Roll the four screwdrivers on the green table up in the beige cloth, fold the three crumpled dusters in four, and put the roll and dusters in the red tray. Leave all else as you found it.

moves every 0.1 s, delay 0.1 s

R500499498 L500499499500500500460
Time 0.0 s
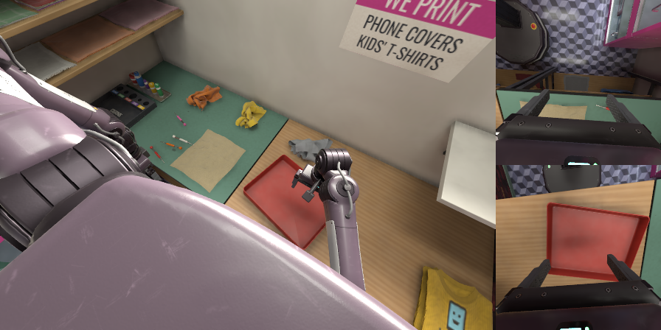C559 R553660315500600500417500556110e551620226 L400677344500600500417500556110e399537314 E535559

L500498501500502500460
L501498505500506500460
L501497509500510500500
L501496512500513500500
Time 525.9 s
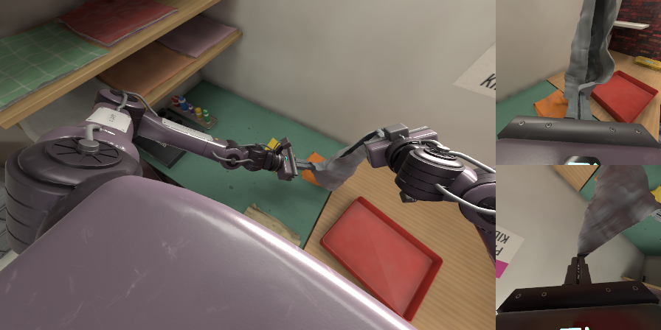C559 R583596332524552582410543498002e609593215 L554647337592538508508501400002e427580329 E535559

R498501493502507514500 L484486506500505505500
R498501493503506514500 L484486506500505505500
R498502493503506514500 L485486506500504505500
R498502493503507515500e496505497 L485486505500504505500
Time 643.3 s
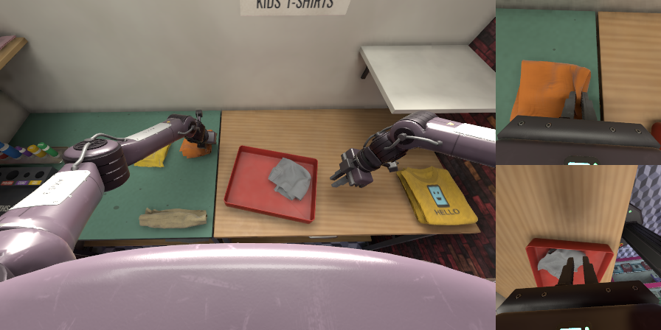C560 R574657325469595498501498400016e625550270 L453687391502588547600500494011e425585298 E500560

L506499498
L506499498
L504499498
L503499498
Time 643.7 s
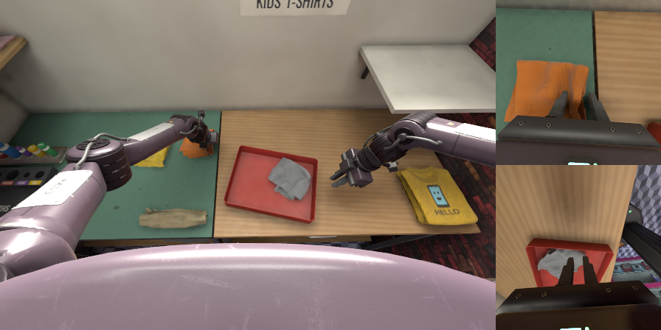C560 R574657325469595498501498400016e625550270 L456687390502588547600500494040e427586298 E500560

hold
hold
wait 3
L499498498
hold
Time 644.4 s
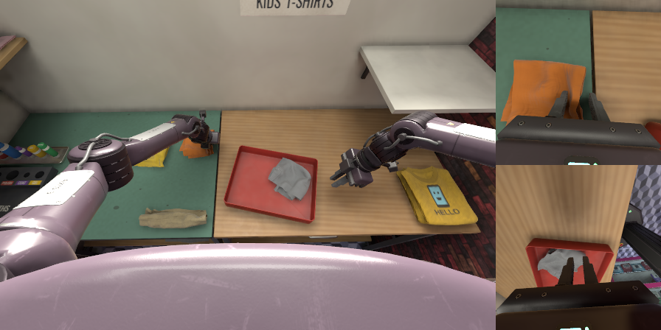C560 R574657325469595498501498400016e625550270 L457687390502588547600500494040e427586299 E500560

hold
hold
L499490497
L499480496
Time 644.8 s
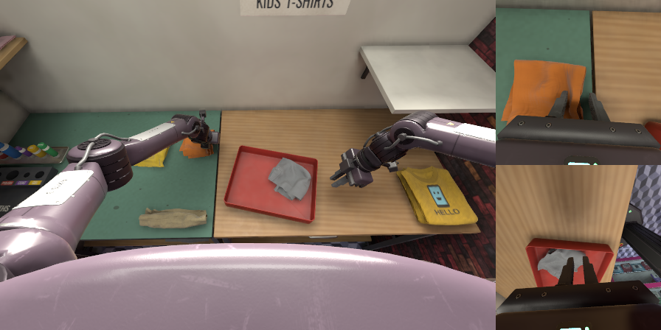C560 R574657325469595498501498400016e625550270 L457686390502588547600500494040e427586298 E500560

L498471496501498500500
L498465496502495500500
L494463497503491500500
L490464498504487500500
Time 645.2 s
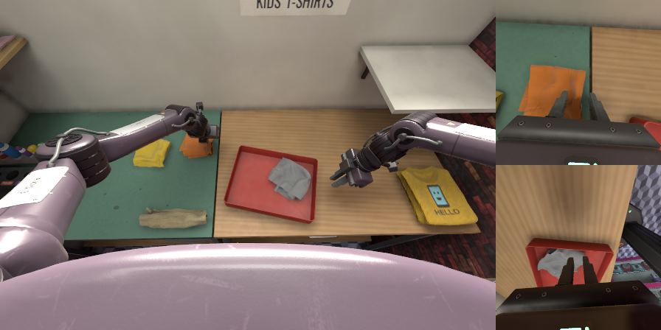C560 R574657325469595498501498400016e625550270 L456673389500587549600501500040e417581298 E500560

L485467498505485500500
L480468498505485501500
L474469498505486501500
L473472499504487501500
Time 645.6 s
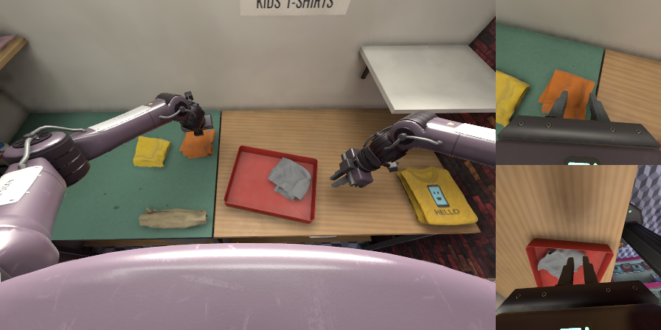C560 R574657325469595498501498400016e625550270 L449658389487583554598501522040e409577296 E500560

L478481499503490500500
L486489499502494500500
L493495499501497500500
hold
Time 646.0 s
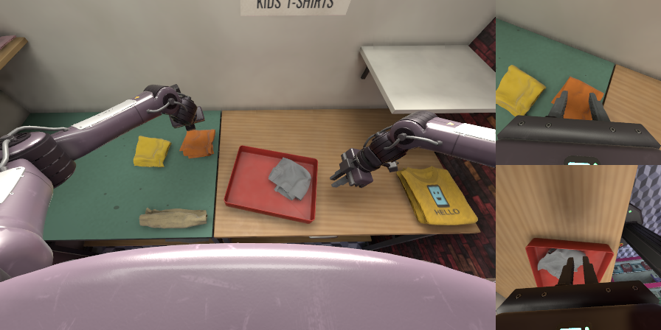C560 R574657325469595498501498400016e625550270 L441651388480581555594500534040e405575294 E500560

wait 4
L500500499
hold
hold
hold
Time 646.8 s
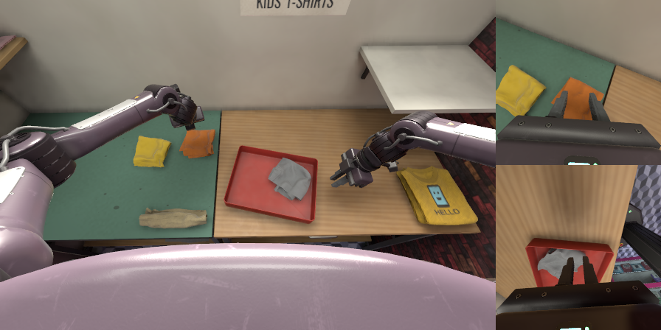C560 R574657325469595498501498400016e625550270 L441651389480581555594500535040e405575293 E500560

B500496500
B500486500
L501499498 B500472500
L504498498500500501500 B500460500
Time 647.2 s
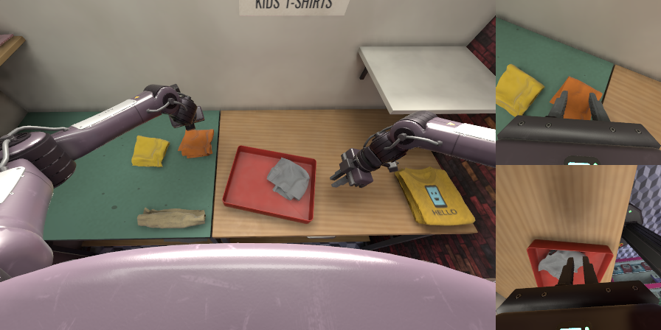C560 R575657325470595498501498400016e626550270 L442651389480581555594499535040e405575293 E500560

B500455500
B500456500
B500464500
L494501499 B500476500
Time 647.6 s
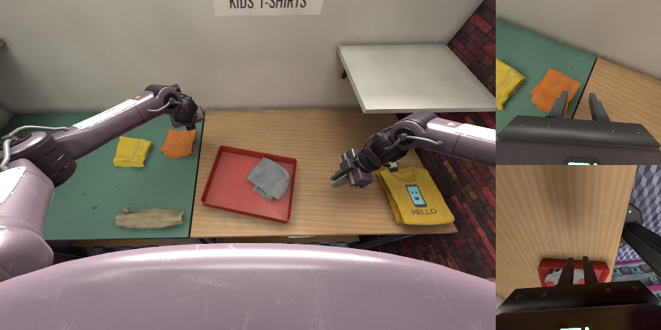C560 R573658325468595498501498400016e621550269 L440650388479581555594501535040e400575294 E500560

hold
hold
hold
hold
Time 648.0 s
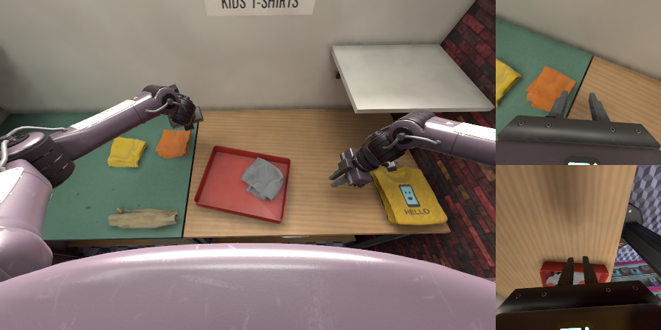C560 R573657325469595498501498400016e625550270 L440651389479581555594500535040e404575293 E500560

hold
hold
hold
hold
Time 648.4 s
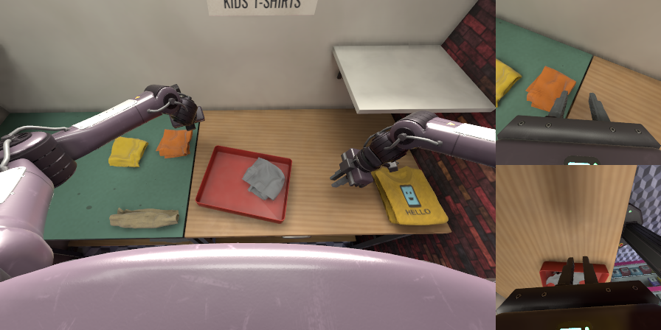C560 R574657325469595498501498400016e624550270 L441651389479581555594500535040e404575294 E500560

hold
hold
R499500499 L499500499
R500504499e498505503 L501504499e503505502
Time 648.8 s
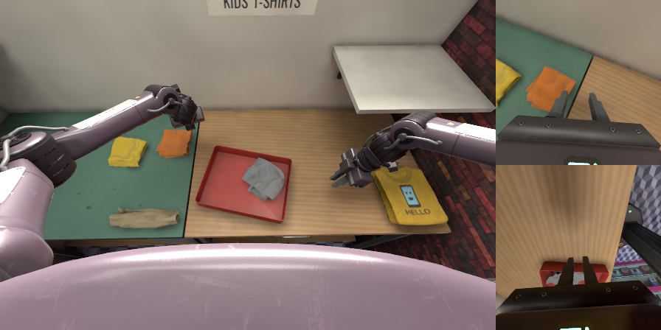C560 R574657325469595498501498400016e625550270 L441651389479581555594500535040e405575294 E500560

R500511499e499513503 L501511498e503513502
R500518499e499520503 L500518498e502520501
R500523499e498523504 L499523499e503523501
R499525499e498522505 L498525499e504522501
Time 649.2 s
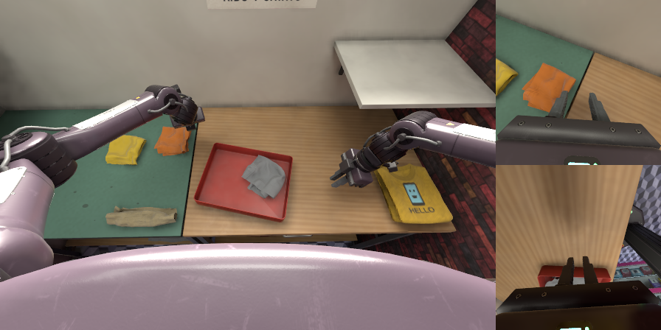C560 R574658325469595498501498400016e625549270 L441651389479581555594500535040e405574294 E500560

R499521499e498520504 L499521499e503519502
R499518498e499519503 L500518499e502519502
R499518498e499520502 L500517499e502521501
R500515499e499519501 L499515499e502520501
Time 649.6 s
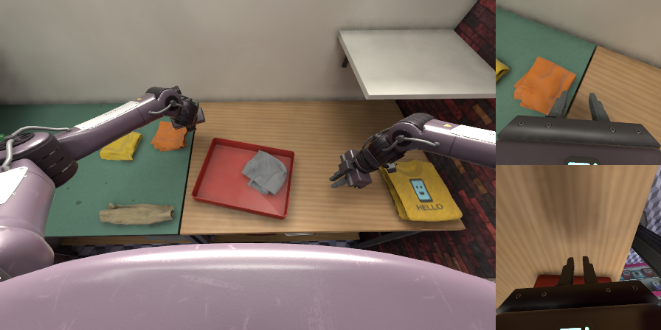C560 R574659325469595498501498400016e625549270 L441652389479581555594500535040e405574294 E500560

R500508499e500514501 L499508499e501513502
R499501499
hold
hold
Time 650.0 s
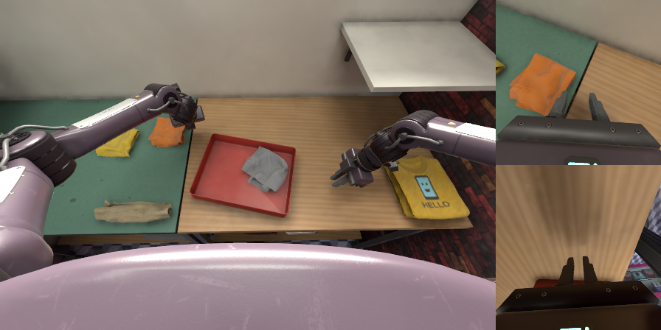C560 R574657325469595498501498400016e625550269 L441650389479581555594500535040e405575294 E500560

hold
hold
L497500503499497500500
L494501507498494500500
L492502511497491499500
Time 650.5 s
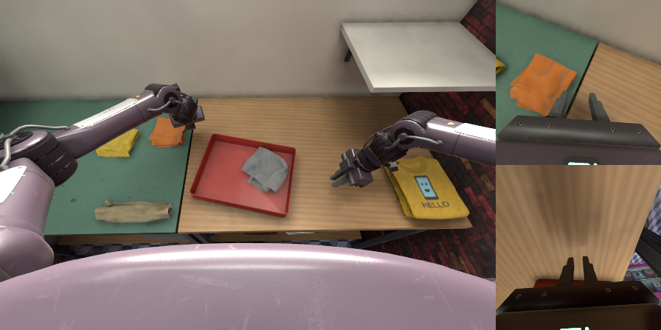C560 R574657325469595498501498400016e625550270 L441651389478581554593500537040e406575295 E500560

L490503514496488499500
L489505514495488500500
L489507514495488500500
L489508514496488500500
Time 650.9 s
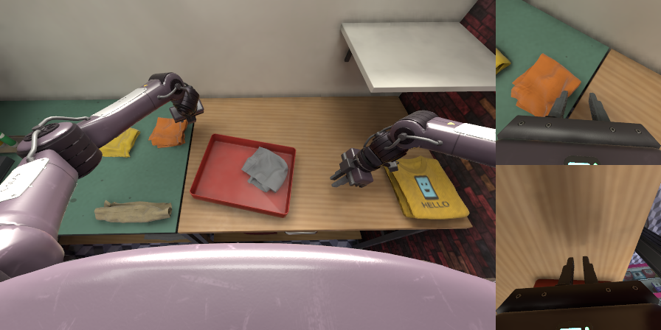C560 R574657325469595498501498400016e625550270 L437653396471585545586502551040e417575300 E500560

L489508513497489500500
L490509511497491499500e552496510
L491510510498493499500e551496506
L493514502498495500500e536501501
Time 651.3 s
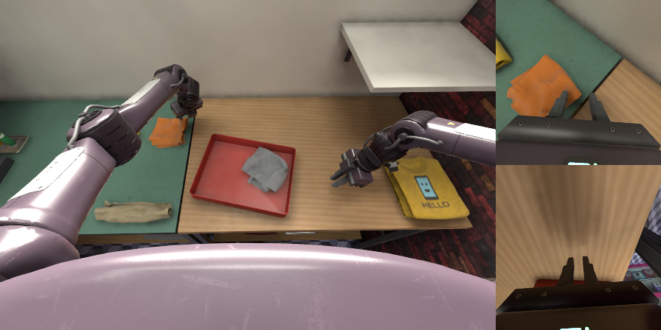C560 R574657325469595498501498400016e625550269 L432657403466587534576505564040e436573306 E500560

L495512495498497501500e513507497
L494505494499498501500e500508497
hold
hold
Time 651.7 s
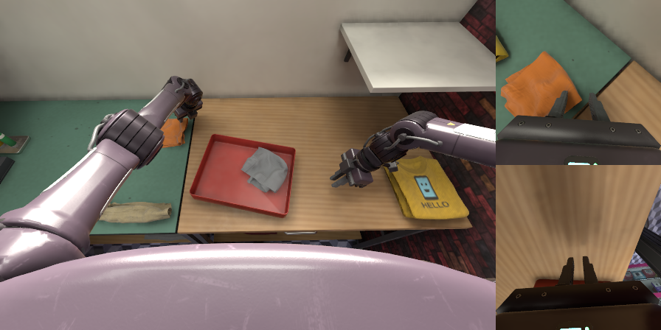C560 R574657325469595498501498400016e625550269 L430662404464588529573507568040e445575306 E500560

hold
hold
hold
L499500496502500501500e498505498
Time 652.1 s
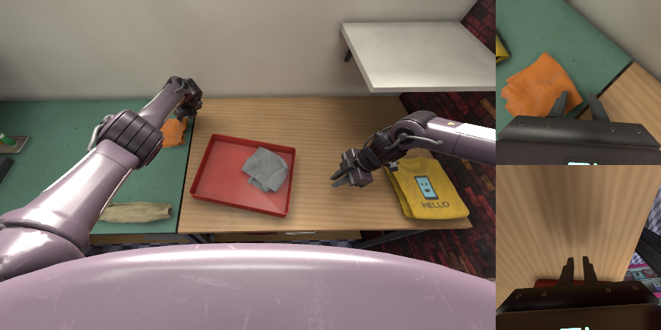C560 R574657325469595498501498400016e625550269 L430662404463588530573507568040e445575306 E500560

L499503496503500502500e496509496
L499506495503500502500e495514494
L498507495503500503500e495515493
L499509495504501504500e499512494
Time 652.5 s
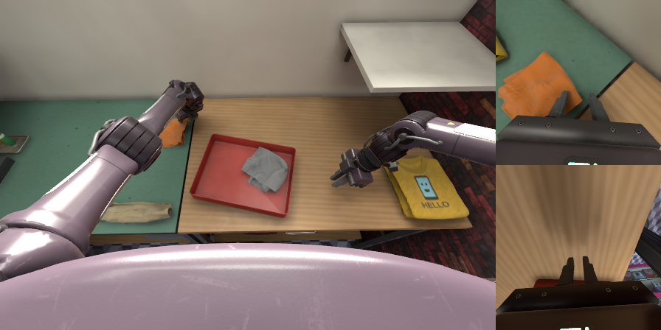C560 R574657325469595498501498400016e625550269 L430664404461586532572507569040e442579304 E500560

L500508495504501503500e503508496
L500505496503500502500
L499503496502500502500
hold
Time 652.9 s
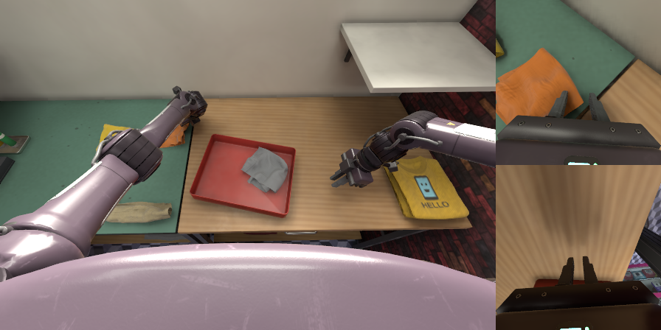C560 R574657325469595498501498400016e625550270 L430668404457582537572507569041e442583302 E500560

hold
hold
L498501495500500499493
L497501494
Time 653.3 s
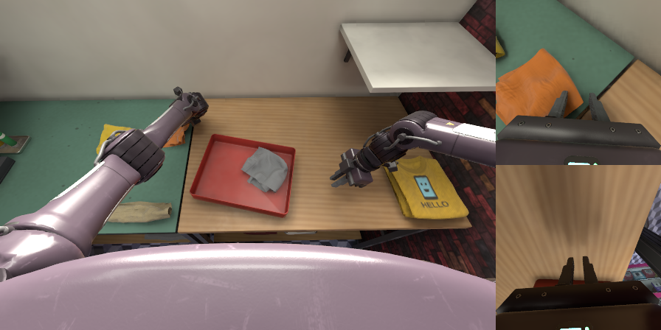C560 R574657325469595498501498400016e624550270 L430668404456581538572507569040e443584303 E500560

L495501493
L494501492
L494501492500500500493
L494501492
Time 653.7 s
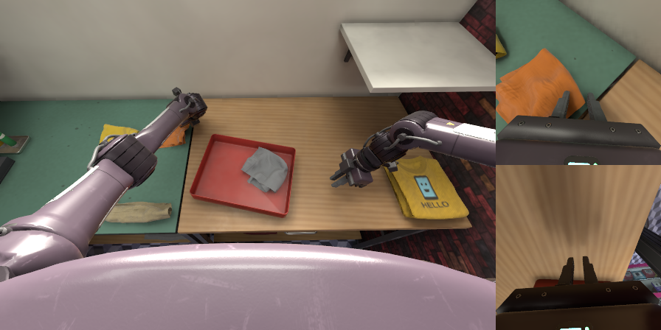C560 R574657325469595498501498400016e625550270 L429668403456582538573507569033e438586301 E500560

L495502493500500499493
hold
L498502495499500499493
L498502496499500500500
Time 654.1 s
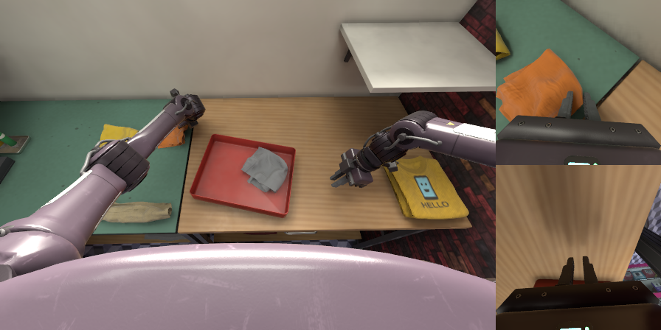C560 R574657325469595498501498400016e625550270 L428668401456581539572506569020e434588299 E500560

L499502496499500500494
L499502496
L499503496499500499497
hold
L499503496499500500497
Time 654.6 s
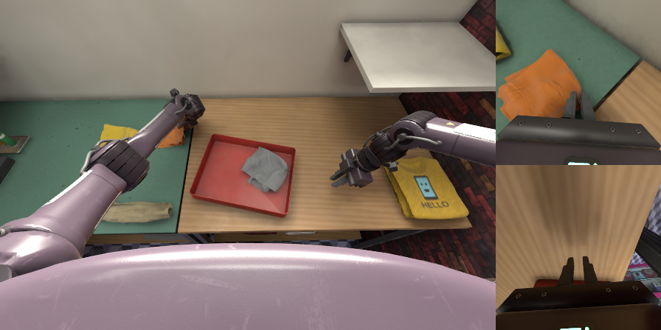C560 R574657325469595498501498400016e625550270 L428668401456581538572507569008e434588299 E500560

hold
L499502497500500500497
hold
L499503497499500499500
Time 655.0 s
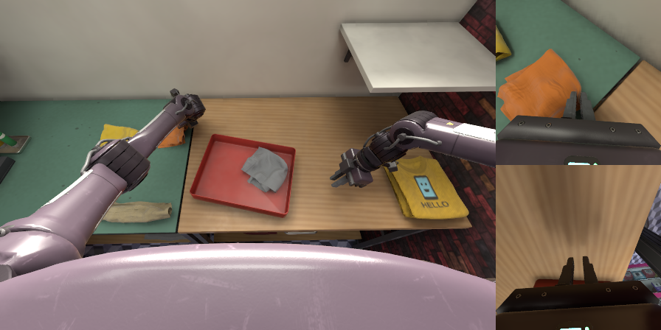C560 R574657325469595498501498400016e625550270 L428668401456581538572507569007e434588299 E500560

hold
hold
hold
L498495496500500499500
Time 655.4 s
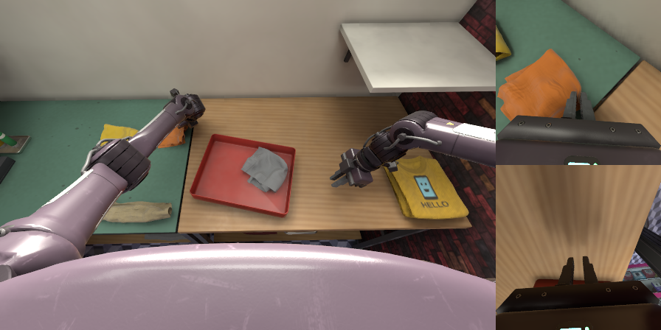C560 R574657325469595498501498400016e624550270 L428668402456581538572507569007e434587300 E500560

L497487495501500498500
L496478495503500496497
L496470494503500496500
L494468494503500496500
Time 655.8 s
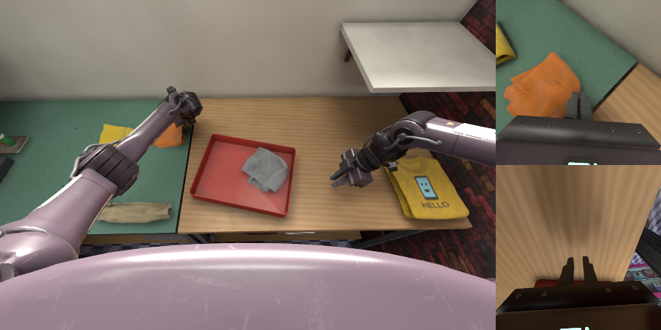C560 R574657325469595498501498400016e625550269 L427662400458582540572503569003e426590295 E500560

L494468494504500496500
L492470494503500497500
L491471494503500497500
L491471493503500496500
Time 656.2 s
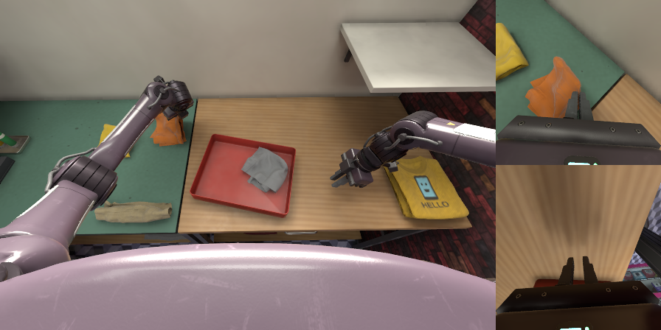C560 R574657325469595498501498400016e625550270 L425648398463582544573496569003e417591291 E500560

L491471492503500496500
L492470492503500496500
L495470491503500497500
L499470490503500496500
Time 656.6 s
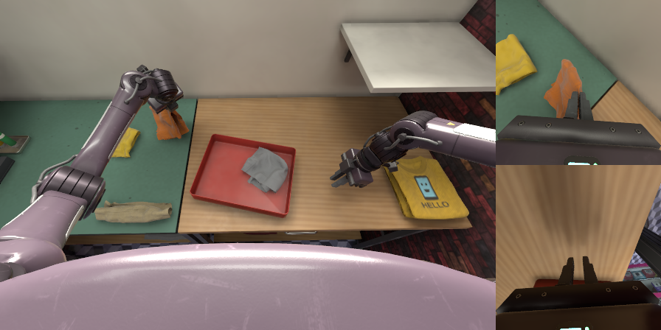C560 R574657325469595498501498400016e625550270 L421635395468581548572488568003e412593286 E500560

L501471490502500495500
L503471490502500496500
L506471489502500496500
L508471488502500496500
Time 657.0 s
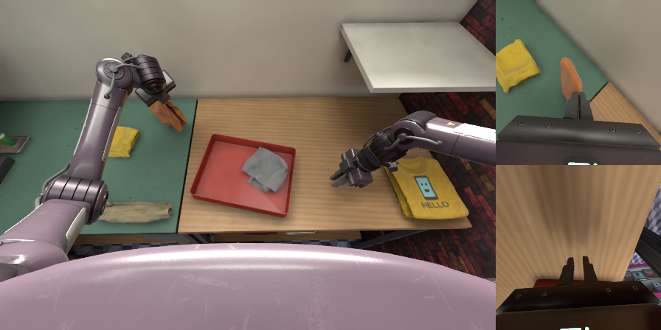C560 R574657325469595498501498400016e625550270 L422622391473581552571481567003e414597284 E500560

L509473489502500496500
L507479491502500497500
L504487494501500498500
L502494496
